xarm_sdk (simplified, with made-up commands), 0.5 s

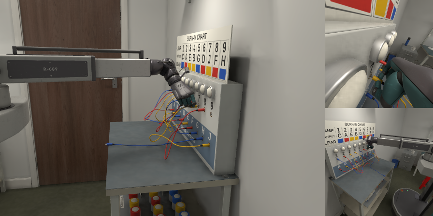R 827 70 219, 42 0 -91, 0 -100 0, 0, tips 19 38 104, 19 58 104, 7 32 70, -8 29 63, -17 31 56. Base. Camera 415 -907 469, 26 94 -23, 97 -26 2
arm.set_servo_cartesian([826.6, 70.1, 218.9, 179.9, -24.6, 0.2])
arm.set_gripper_position(0)
arm.move_thumb(19.0, 38.1, 103.8)
arm.move_index(19.0, 57.8, 103.5)
arm.move_middle(6.8, 32.2, 69.5)
arm.move_ring(-8.1, 28.8, 62.9)
arm.move_little(-17.3, 30.8, 55.6)
base.move(0.0, 0.0, 0.0)

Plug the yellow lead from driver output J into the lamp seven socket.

arm.set_servo_cartesian([830.2, 69.7, 219.3, 179.9, -24.7, 0.2])
arm.move_thumb(21.0, 54.2, 91.7)
arm.move_index(21.4, 45.8, 96.5)
arm.move_middle(6.7, 32.0, 70.1)
arm.move_ring(-8.5, 29.0, 61.9)
arm.move_little(-16.5, 30.8, 56.0)
base.move(0.1, 0.0, 0.0)
